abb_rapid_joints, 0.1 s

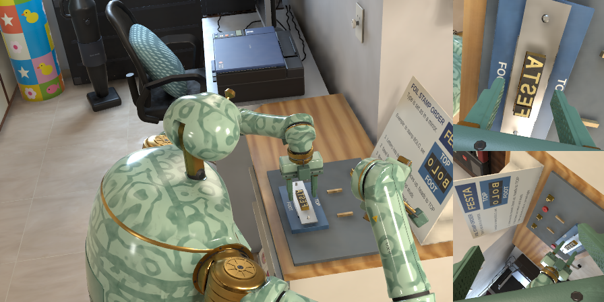R joints 90 49 -31 127 -129 110 -81, 504 -161 322, 53 53 -66, -68 -21 -71, 110. L joints 86 50 -68 116 -143 125 94, 489 224 66, 0 -1 -100, 97 -25 0, 54. Torso joints 177. Camera -98 -987 1096, 25 80 -54, 93 -36 -10
T_ROB_R: MoveAbsJ [89.9,49.4,-30.9,127.2,-128.8,109.7,-80.5], vmax, fine, tool0;
T_ROB_R: g_MoveTo 110.0;
T_ROB_L: MoveAbsJ [85.6,50.2,-67.8,116.1,-143.3,125.1,93.8], vmax, fine, tool0;
T_ROB_L: g_MoveTo 54.4;
Set_torso [177.2];

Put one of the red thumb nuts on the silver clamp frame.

T_ROB_R: MoveAbsJ [89.9,49.4,-30.9,127.1,-128.8,109.6,-80.6], vmax, fine, tool0;
T_ROB_L: MoveAbsJ [91.3,45.9,-68.3,110.3,-142.8,129.4,93.8], vmax, fine, tool0;
